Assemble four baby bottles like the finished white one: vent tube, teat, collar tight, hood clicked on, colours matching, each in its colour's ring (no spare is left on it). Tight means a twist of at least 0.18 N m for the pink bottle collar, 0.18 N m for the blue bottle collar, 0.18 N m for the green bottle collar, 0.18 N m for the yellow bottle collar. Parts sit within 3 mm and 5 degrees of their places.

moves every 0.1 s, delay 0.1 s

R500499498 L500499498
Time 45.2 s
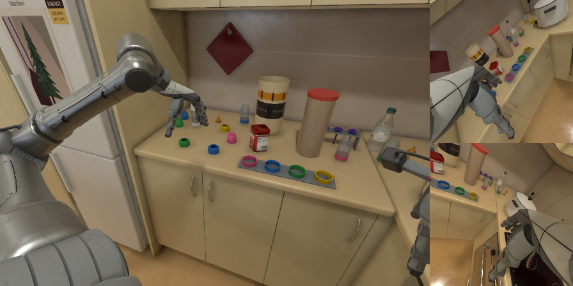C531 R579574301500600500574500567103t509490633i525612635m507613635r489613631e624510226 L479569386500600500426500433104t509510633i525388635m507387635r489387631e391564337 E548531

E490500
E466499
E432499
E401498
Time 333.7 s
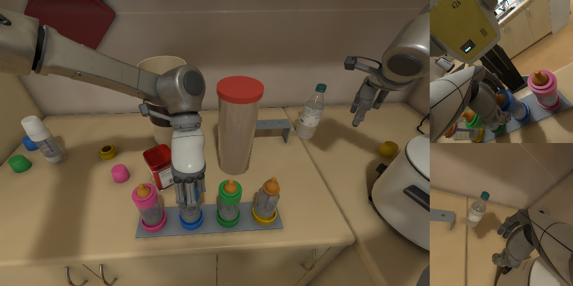C543 R595581367500600500553500585046t513519634i526582635m507582635r489544571e639517279 L483602320500600500484500599049t513482634i526417635m507416635r489456570e416514310 E487542

L499505499500506500500t503467491r500500497
L499507499500511500500t503466491i498520496m499519495r500500497
L499508499500517500500t503466491r500500497
L499508499500525500500t503466490r500500497
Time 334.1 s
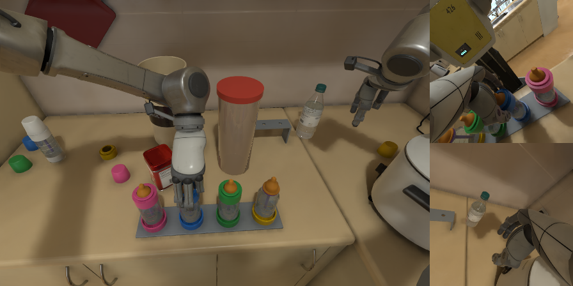C543 R595581367500600501553500585046t513519634i526582635m507582635r489544571e639517280 L483603321500600500501500600048t513482634i526418635m506417635r490456566e419515312 E487542

L498508499500534500500t503465490i498518496r500499497e529502506
L499508499501543500500t503465490r500499497
L499507499501550501500t503465491r500499497
L499507500500552501500t503465491i499517497
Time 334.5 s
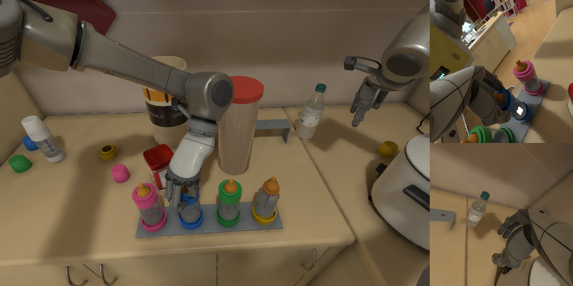C543 R595581367500600500553500585046t513519634i526582635m507582635r489544571e639517280 L482603321501600500558499581048t513482634i525419635m506418635r489455562e431513313 E487542

L499508500500553501500t503464491r499499498e529493499
L499507499501553501500t503464491e525488496
L499507499501553501500t503464491r500498499e518487495
L499508499500552501500t503464491e512487494
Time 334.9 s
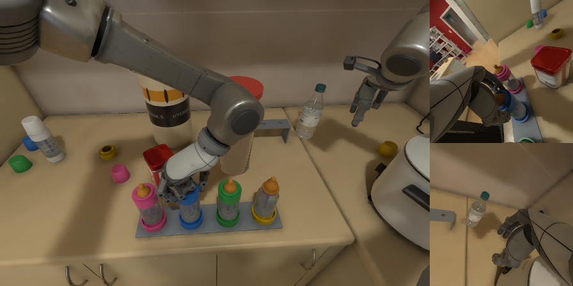C542 R594581367500600501553500585046t513519634i526582635m507582635r489544571e638517280 L482603321501600500599499515048t513482634i526419635m506418635r489454560e439507311 E487542

L499508499500552500500t503464491
L498507499500553500500t503464491
L498507499501553500500t503464491
L499508499501552500500t503464491m500516496
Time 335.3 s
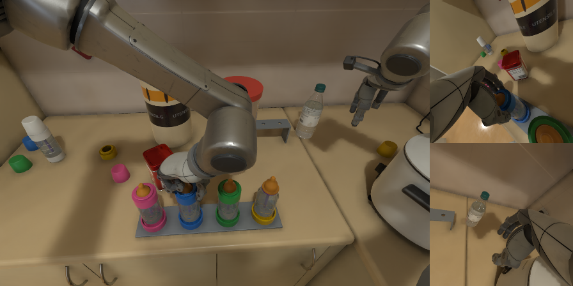C542 R594581367500600501553500585046t513519634i526582635m507582635r489544571e638517281 L482603321501600500580499440048t513482634i526419635m506418635r489453560e436499307 E487542

L499508499500552501500t503464491e479491493
L498507499500553501500t503464491e472492492
L498507499500553500500t503464491e463496491
L498508499500552499500t503464491e457500490
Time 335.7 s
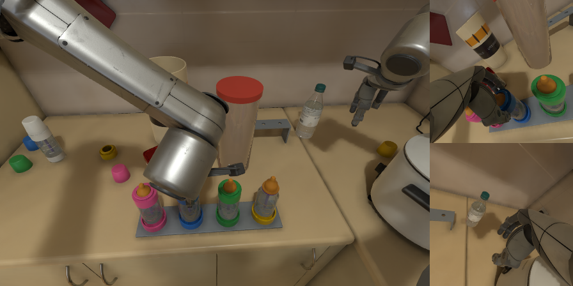C542 R594581367500600501553500585046t513519634i526582635m507582635r489544571e638517281 L483604322500600500513500401048t513483634i526419635m507418635r489453560e423494302 E487542

L498508499500551499500t503464491e457502488
L498507498500546500500t503464491e465502489
L498507498500539500500t503464491e477500490
L498507499500529499500t503464491e489498494
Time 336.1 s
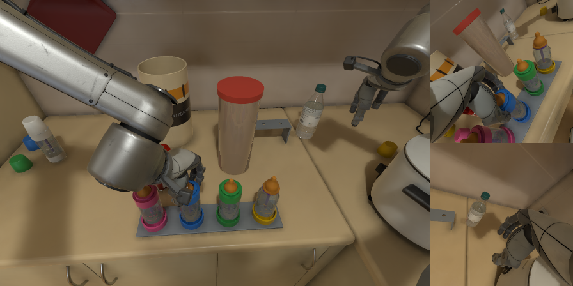C542 R595581367500600501553500585046t513519634i526582635m507582635r489544571e639517280 L483603321499600500447500415048t513482634i526419635m507418635r489453560e409491296 E487542

L498507499500520499500t503464491e497498497
L498507499500511499500t503464491
Lt503464491
Lt503464491
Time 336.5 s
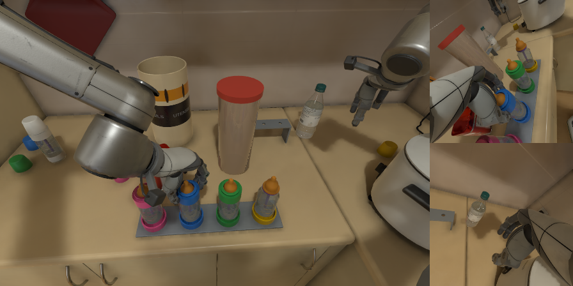C542 R595581367500600501553500585046t513519634i526582635m507582635r489544571e639517280 L483603321500600501432501427048t513482634i526419635m507418635r489453560e409489293 E487542

Lt503464491
L498506500t502473494i498513498m500512497
L498502500t501491499i499504499m500504499
L498498499t500501500i500499500m499500500
L499498499m500499500
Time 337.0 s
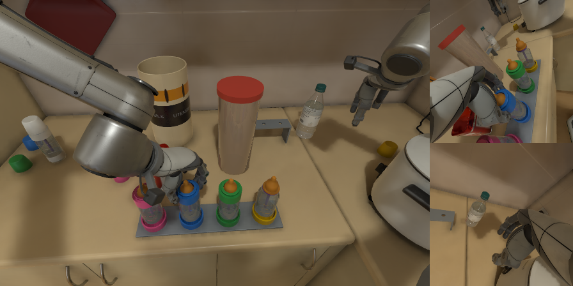C543 R595581367500600500553500585046t513519634i526582635m507582635r489544571e639517280 L483603321500600500432500426049t513483634i526418635m507417635r489453560e409488292 E487542

L499499498500498500500i500499500
L499499498500488500500t500499500i500499500m500499500
L500500498500475500500t500502500i500497500m500497500e502512512
L500500499500461500500t499506500i500494500m500493500r500502503
